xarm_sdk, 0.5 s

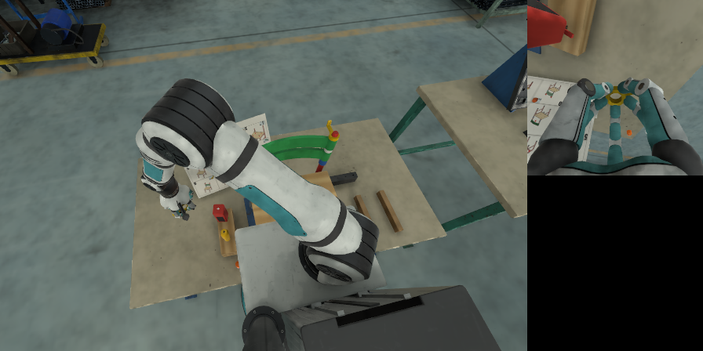R 371 414 196, 1 0 -100, 52 85 0, 26, tips 0 -19 147, 19 -6 147, 13 18 147, -13 18 147, -20 -6 146. Base. Head -12 62. Camera 5 177 1033, 46 -10 -88, -21 -98 0
arm.set_servo_cartesian([371.2, 414.1, 195.7, 179.7, 0.2, 148.3])
arm.set_gripper_position(139)
arm.move_thumb(0.0, -18.8, 147.4)
arm.move_index(19.2, -5.9, 146.9)
arm.move_middle(12.5, 18.0, 147.0)
arm.move_ring(-12.8, 18.0, 146.8)
arm.move_little(-19.5, -6.1, 145.8)
base.move(0.0, 0.0, 0.0)
head.move(-12.1, 62.0)

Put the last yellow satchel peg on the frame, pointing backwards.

arm.set_servo_cartesian([371.7, 385.4, 263.8, 180.0, 0.4, 127.0])
arm.set_gripper_position(61)
arm.move_thumb(0.0, -8.5, 142.6)
arm.move_index(6.3, -1.9, 140.5)
arm.move_middle(5.0, 6.9, 140.8)
arm.move_ring(-4.4, 6.7, 140.3)
arm.move_little(-9.4, -3.0, 140.8)
base.move(0.0, 0.1, 0.0)
head.move(-11.9, 62.0)
